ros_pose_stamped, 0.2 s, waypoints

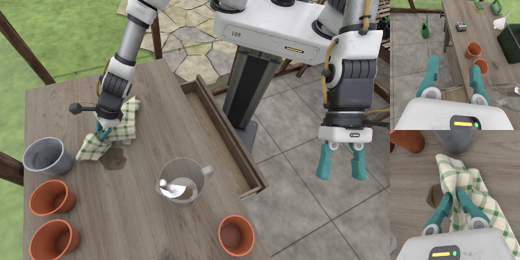R 613 -410 961, 49 -27 -83, -48 -87 0, 4. L 574 203 1162, 75 31 -58, 37 -93 0, 59. Camera 801 -39 1511, -50 -15 -85, -36 93 5
right_pose: {position: {x: 0.6133, y: -0.4101, z: 0.9607}, orientation: {x: 0.925, y: -0.239, z: 0.286, w: 0.073}}
right_gripper: {position: 0.0044}
left_pose: {position: {x: 0.5738, y: 0.2029, z: 1.1622}, orientation: {x: -0.873, y: -0.168, z: -0.449, w: 0.089}}
left_gripper: {position: 0.0591}

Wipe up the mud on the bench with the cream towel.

right_pose: {position: {x: 0.6255, y: -0.3943, z: 0.9292}, orientation: {x: 0.925, y: -0.235, z: 0.290, w: 0.073}}
right_gripper: {position: 0.0019}
left_pose: {position: {x: 0.5734, y: 0.2030, z: 1.1623}, orientation: {x: -0.873, y: -0.168, z: -0.449, w: 0.089}}
